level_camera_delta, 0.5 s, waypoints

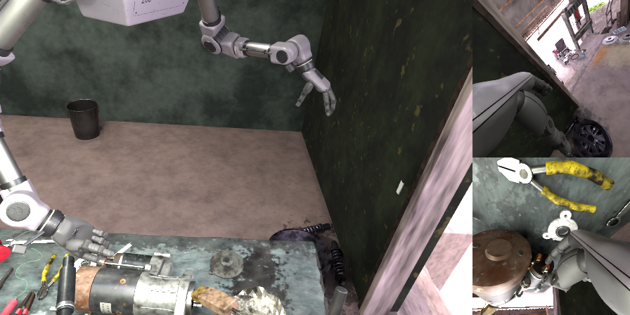R -253 660 541, 97 6 -25, 3 93 35, 7, tips 15 31 125, 22 63 126, 5 43 74, -11 40 66, -27 38 60. L 320 519 1135, 0 100 0, -89 0 46, 96, tips 15 12 123, 26 -105 124, 5 -106 125, -16 -106 122, -40 -102 103. Base. Camera 706, 4 55 83, 100 -7 0

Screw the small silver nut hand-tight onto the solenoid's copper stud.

R500500499500500500493t500506499i499493499m500500501r500500501l500500501 L500500500 B500500500
